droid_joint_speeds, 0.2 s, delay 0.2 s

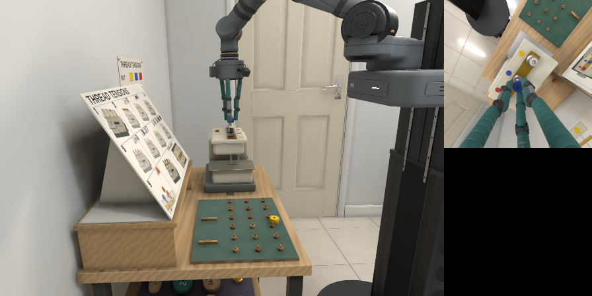R joints -37 80 50 79 -164 -60 166, 511 -210 243, 0 1 -100, 24 97 1, 24. Torso joints 866. Base. Camera 561 832 413, -2 -96 -26, -100 2 -2

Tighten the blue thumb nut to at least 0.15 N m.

[0.00, 0.02, 0.01, -0.01, 0.04, -0.01, -1.03, 0.73, 0.000, 0.000, 0.000, 0.00]
